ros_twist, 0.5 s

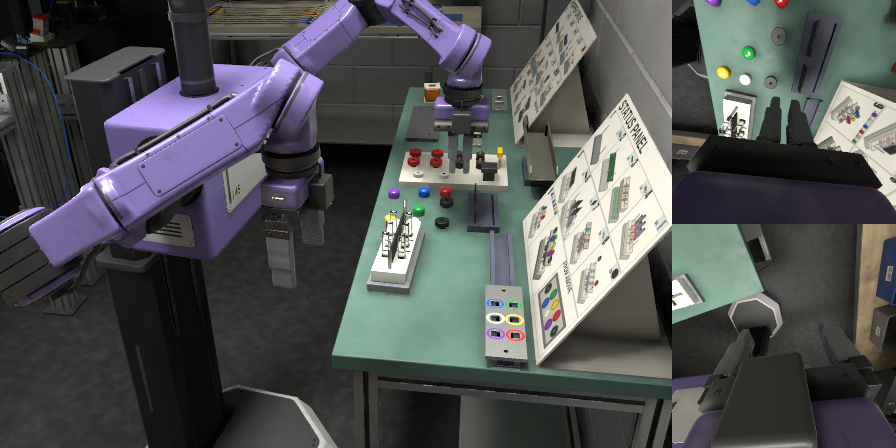R 361 -339 201, 0 0 -100, 0 -100 0, 94. L 492 136 131, 0 -1 -100, 99 13 0, 14. Camera 662 -1039 672, -29 82 -49, 95 31 -4

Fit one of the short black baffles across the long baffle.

right_twist: {linear: {x: 0.000, y: 0.000, z: 0.000}, angular: {x: 0.00, y: 0.00, z: 0.00}}
right_gripper: {position: 0.094}
left_twist: {linear: {x: 0.030, y: 0.092, z: -0.064}, angular: {x: 0.01, y: 0.00, z: 0.03}}
left_gripper: {position: 0.014}
